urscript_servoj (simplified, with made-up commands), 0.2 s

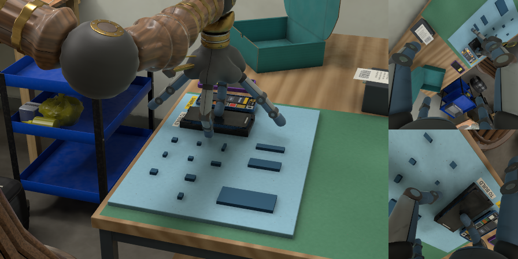R joints 17 73 -92 99 73 -87 -3, 596 96 41, 1 5 -100, 7 100 5, 67, tips 0 -48 179, 145 0 158, 1 38 174, -146 0 157. L joints -38 110 79 81 -108 -103 43, 737 283 450, 0 0 -100, 0 -100 0, 195, tips 0 110 179, 110 0 179, 0 -110 179, -110 0 179. Torso joints 338. Camera 794 -1040 629, -19 86 -47, 98 22 1
right: servoj([0.2891, 1.2752, -1.6128, 1.7354, 1.2658, -1.5268, -0.0519])
right: rq_move(168)
right: set_thumb([0.000, -0.048, 0.179])
right: set_index([0.145, 0.000, 0.158])
right: set_middle([0.001, 0.038, 0.174])
right: set_ring([-0.146, 0.000, 0.157])
left: servoj([-0.6589, 1.9165, 1.3740, 1.4152, -1.8914, -1.8061, 0.7418])
left: rq_move(0)
left: set_thumb([0.000, 0.110, 0.179])
left: set_index([0.110, 0.000, 0.179])
left: set_middle([0.000, -0.110, 0.179])
left: set_ring([-0.110, 0.000, 0.179])
set_torso([0.338])

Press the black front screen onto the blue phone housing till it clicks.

right: servoj([0.2618, 1.2737, -1.6346, 1.7001, 1.2645, -1.5442, -0.0511])
right: rq_move(128)
right: set_index([0.145, 0.000, 0.159])
right: set_middle([-0.001, 0.068, 0.185])
left: servoj([-0.6544, 1.9177, 1.3752, 1.4068, -1.8913, -1.8087, 0.7454])
set_torso([0.336])
